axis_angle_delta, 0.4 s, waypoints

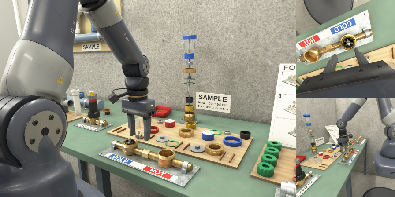R 424 43 65, -1 0 -100, 10 100 0, 56. Base. Camera -89 -372 340, 79 57 -23, 58 -81 -4

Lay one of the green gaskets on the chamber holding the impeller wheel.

position: 7.9 -6.1 -1.7; rotation: -0.01 0.00 -1.00 42.6; gripper: 6.4
